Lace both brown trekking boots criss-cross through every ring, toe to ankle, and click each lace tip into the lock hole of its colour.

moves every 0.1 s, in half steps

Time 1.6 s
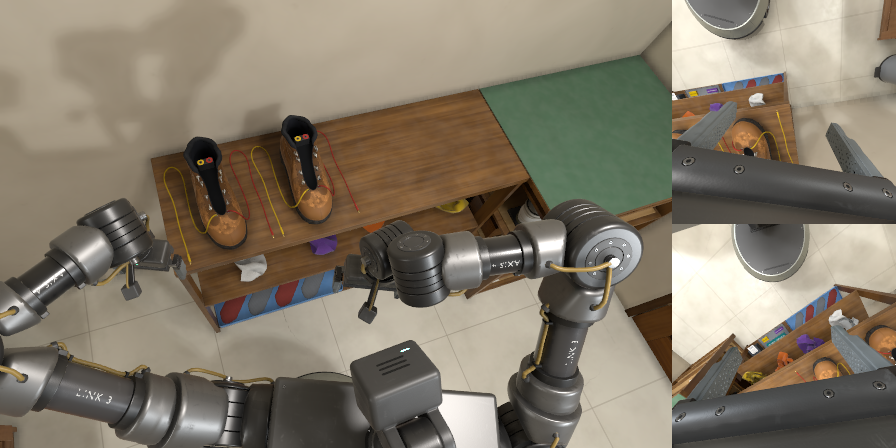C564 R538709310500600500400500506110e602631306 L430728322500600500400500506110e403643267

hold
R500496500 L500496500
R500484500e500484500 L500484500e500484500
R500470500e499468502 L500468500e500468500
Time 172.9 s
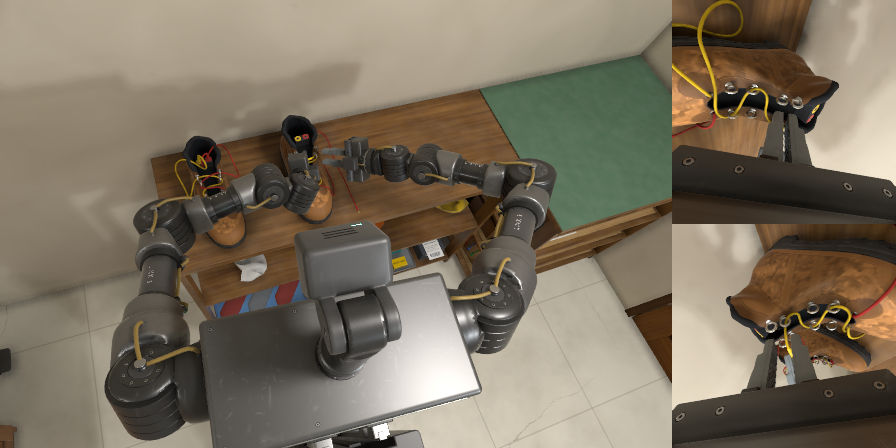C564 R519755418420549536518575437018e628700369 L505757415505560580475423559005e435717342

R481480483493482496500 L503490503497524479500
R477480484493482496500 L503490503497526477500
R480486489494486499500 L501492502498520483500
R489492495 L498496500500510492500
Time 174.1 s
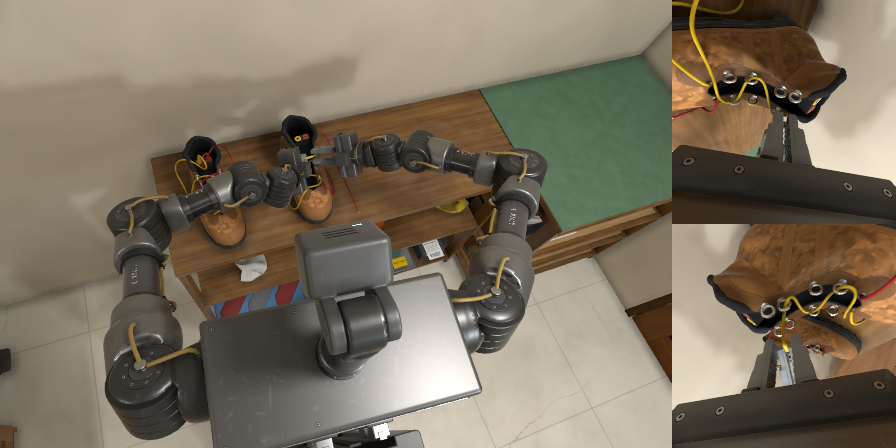C564 R511754417418551524526572436018e622697373 L505755415526559577474428564005e424714340

R495506503
R496502501
hold
hold
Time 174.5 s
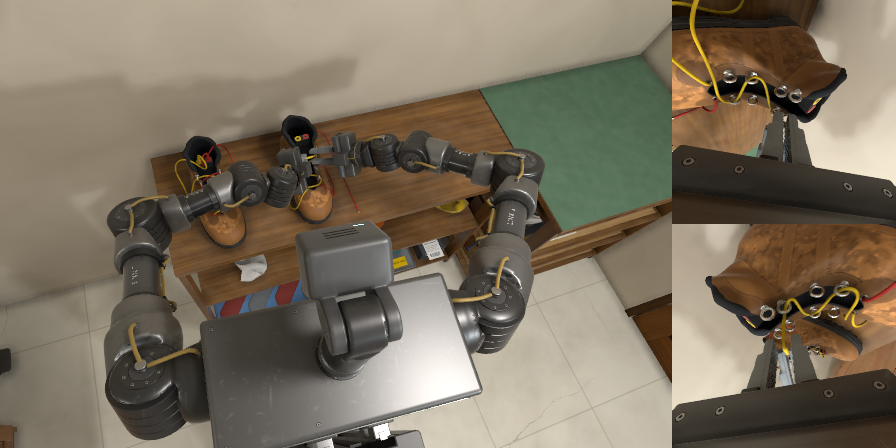C564 R511755417418551524526572436018e621698373 L505755415526559577474428564005e424714340

R500498500500500500482
hold
hold
hold
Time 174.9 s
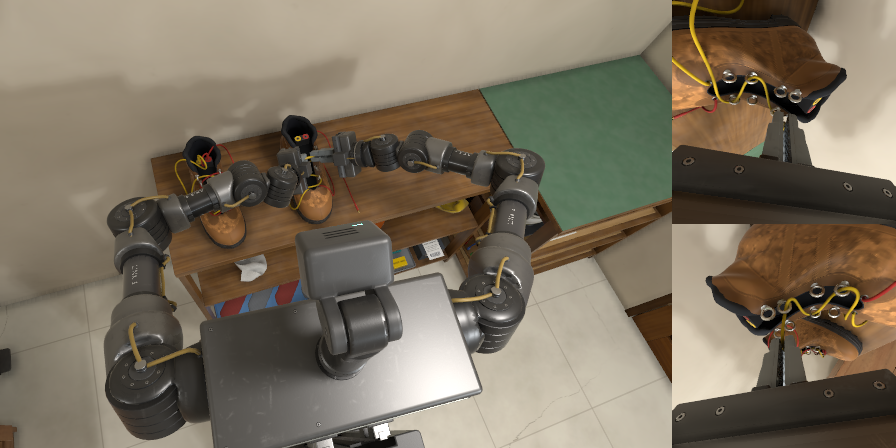C564 R511755417418551524526572436005e621698373 L505755415526559577474428564005e424714340

L500500498500500500510
R500500500
hold
hold
L496498499
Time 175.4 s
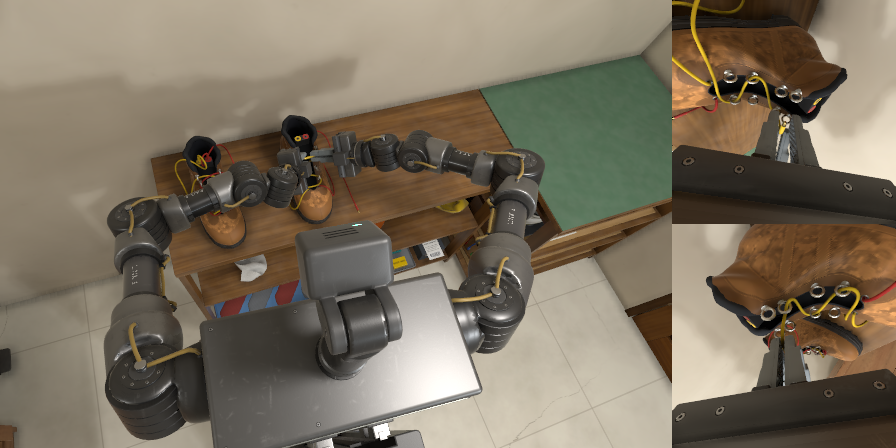C564 R511755418418551524526572436004e621698373 L505755415526559576474428564015e424714340

L486496490
L475494484
R498500508506498493500 L473496485505496497500
R496500517510498486500 L475500492510494494500
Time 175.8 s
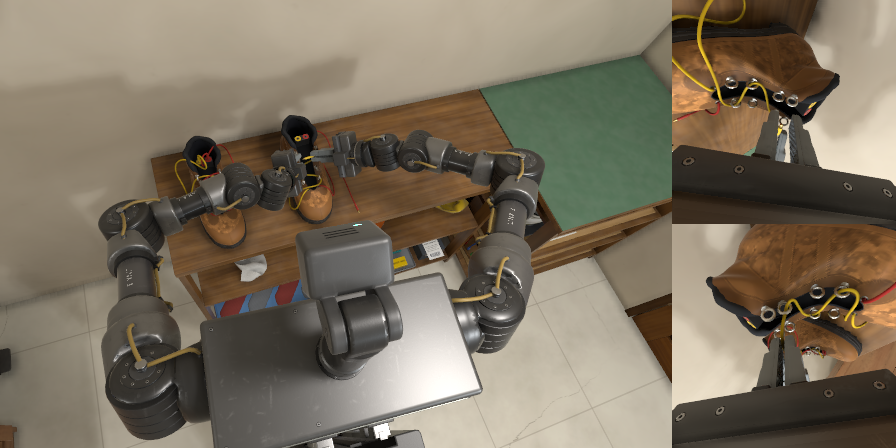C564 R511755418418552524528573437004e620697374 L501754413525558578473427563015e419714338

R495502521513498482500e475474519 L476502496510492492500
R495504521513500482500 L478502499510492492500
R493504519510498486500 L487502501510492494500
R492506515507498489500 L497502503512492495500
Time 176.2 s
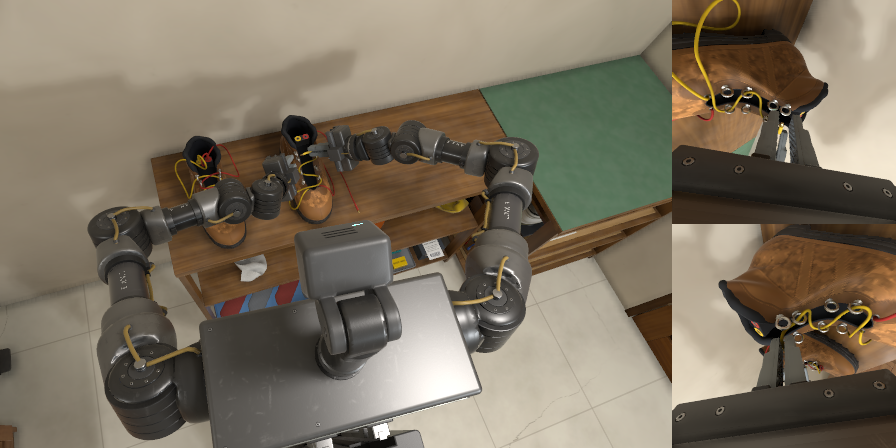C564 R510755422424559528536574443004e615693377 L497755412524552582466425557015e415715335

R491508512504498491500 L501500504512492493500
R491508512504498491500 L499500504510492494500
R494504509 L497500503505496495500
hold
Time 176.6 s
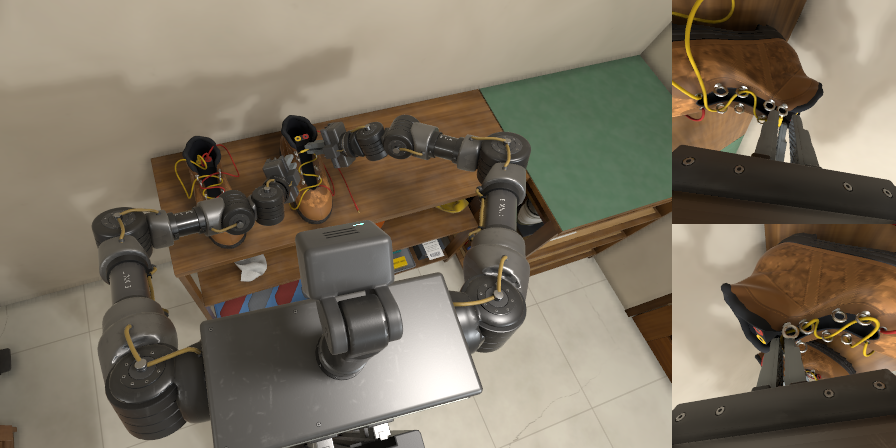C564 R508757425428563529542573446004e611692379 L497755413521545587460423549015e415716335

L500500500502500500500
hold
hold
R496502499
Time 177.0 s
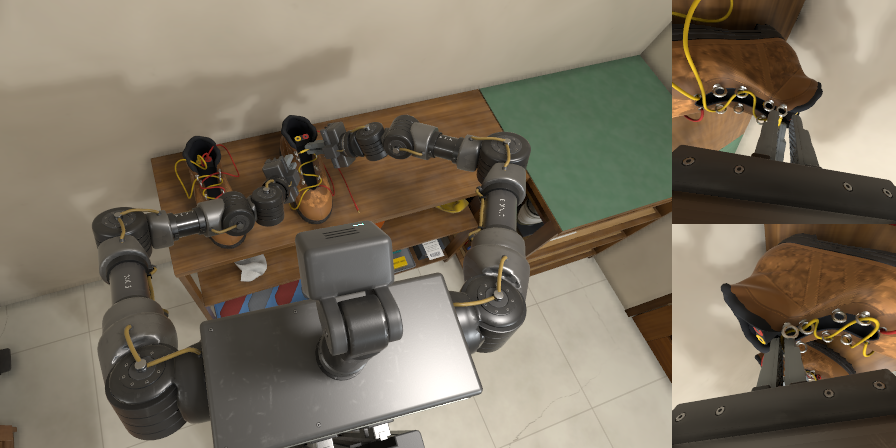C564 R508757425428563529542573446004e611692379 L497755413521544587460422549015e415716335

R490504498 L500502502
R487504495503494505500 L498508510
R485504494506488510500 L498514518
R486504497506490510500 L498514518
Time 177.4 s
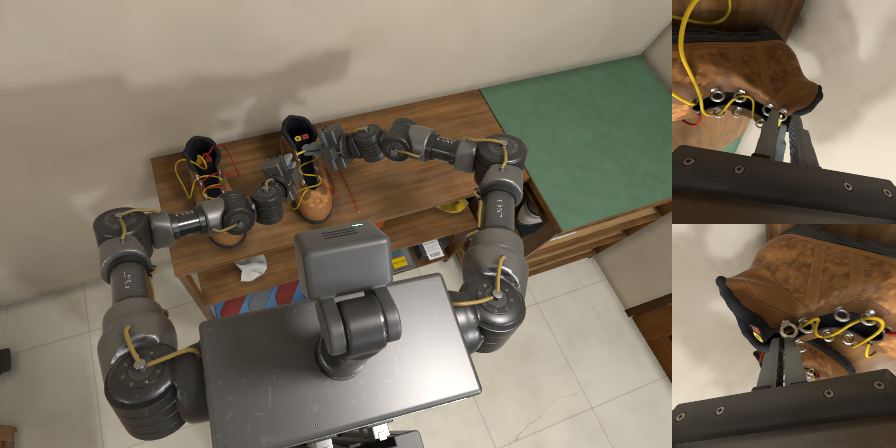C564 R505758424425560527542575449004e610694378 L497757415521544587460422549015e416716336

R486504497504492509500 L499510514
R487502495502492507500 L497508512
R487500493503494505500 L497508512
R493500494501496504500 L502508511
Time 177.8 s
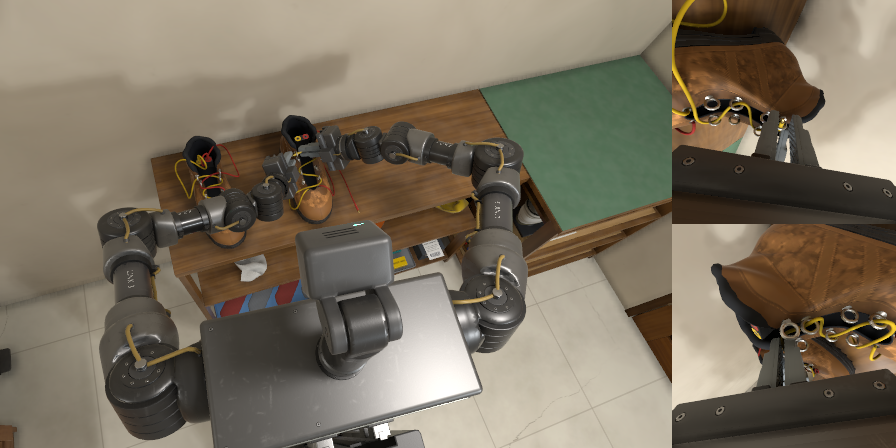C564 R503759423420555524541579454004e610696378 L496759418521544587460422549015e417717336

L503508511
L504504507
R500500500 L503502505
hold
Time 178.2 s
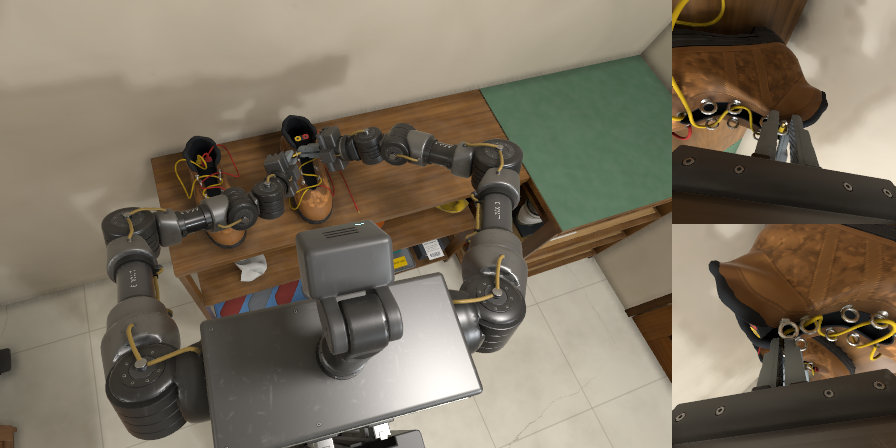C564 R503759423419554523540579454004e610697378 L497760420521544587460422549015e419717336

hold
L500498498498500500486
hold
L500500500
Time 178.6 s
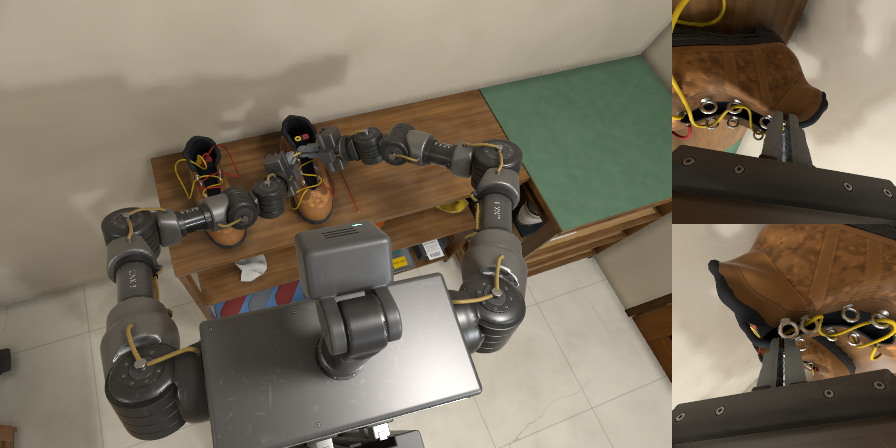C564 R502759423419554523540579454004e610697378 L497760420521545587460423549005e419717336

hold
R498500500502500500510
R498500500502500500508
hold
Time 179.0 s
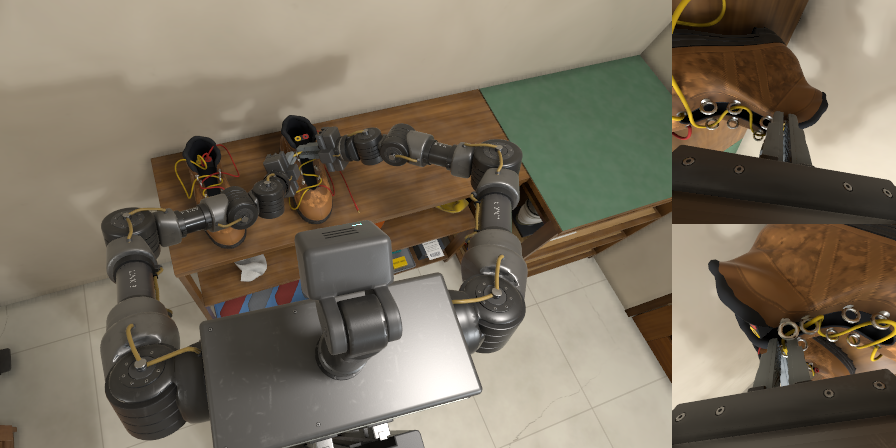C564 R502759423419554524540580454014e610697378 L497760420521545587460423549005e419717336

hold
hold
L495500497500498500500e497494503
L491500496
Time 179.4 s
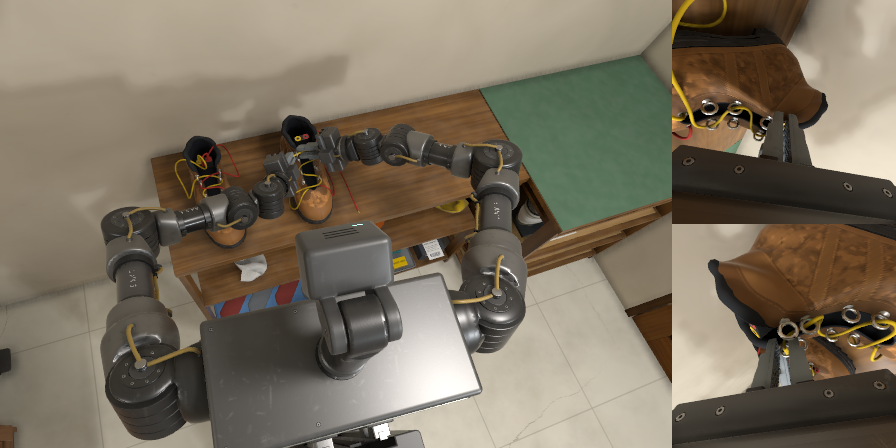C564 R502759423419554524540580454012e610697378 L496760420520545587459423549005e419717336

L485500494499502506500
L482500491495504511500
L478498488493502513500
L476498488492502515500
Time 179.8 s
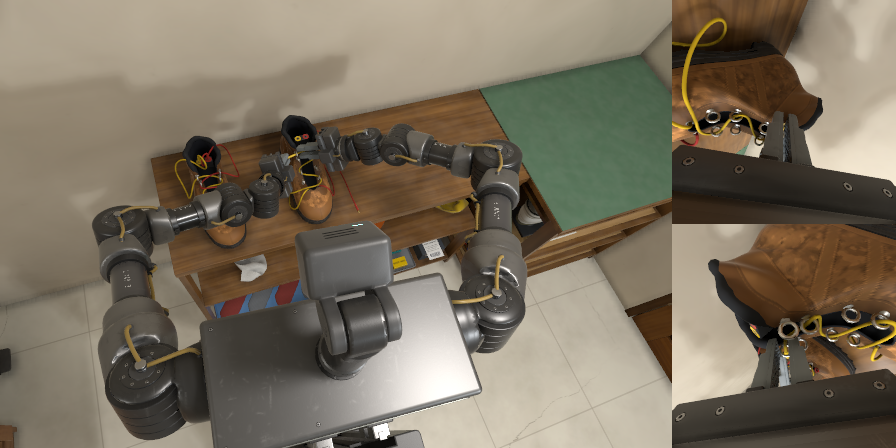C564 R502759423419554524540580454012e610697378 L493760418519548585465422552005e416715336

L474496488492502515500
R502498499 L470492487495504513500
R509490490 L464480481496504509500
R515482481500500500508 L463464476497502505500
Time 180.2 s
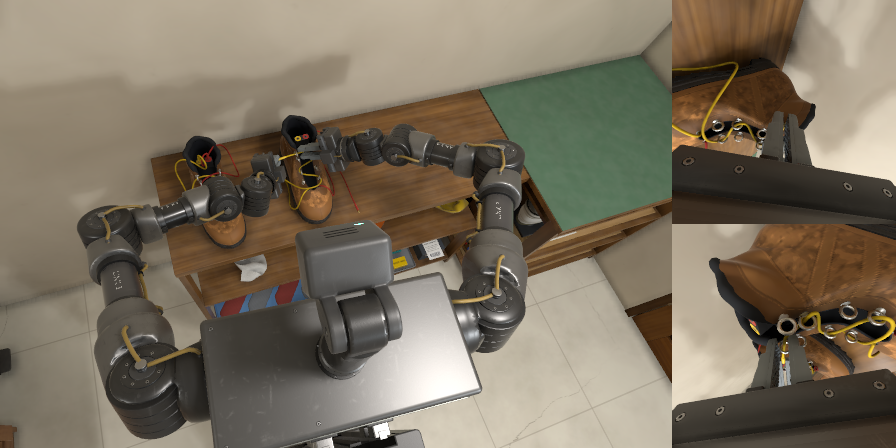C564 R503758422419554524540580454012e611697378 L486757415517554583474421556005e411713334

R520478476 L464450477499502504500e464476489
R522478477 L469442482e467472492
R522480479 L475440486500502500500e472472495
R521482482 L476446488498502500500
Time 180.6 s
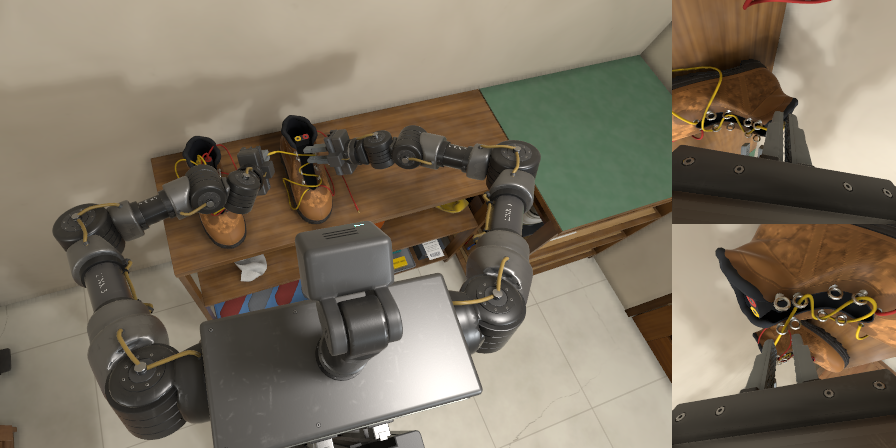C564 R508753417419554524540580454020e617694376 L479745411517554582476421557005e403708332

R513488489 L483466494
hold
hold
L502500500
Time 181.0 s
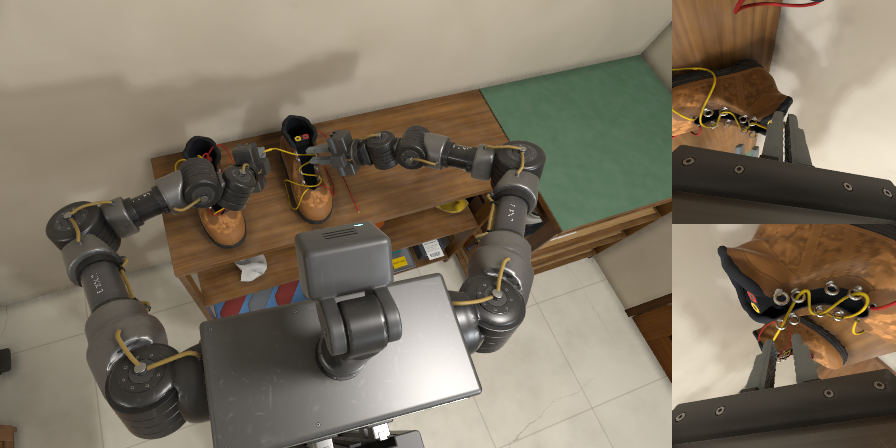C564 R509752416419554524540580454020e619693375 L478742410517555582476422557005e402706332

R500498500498500500500 L502492500
R507492504490500500500 L499458498498502501500
R513484507483498502500 L495422495495504503500
R517480508479498503500 L491404494495502503500e510420533
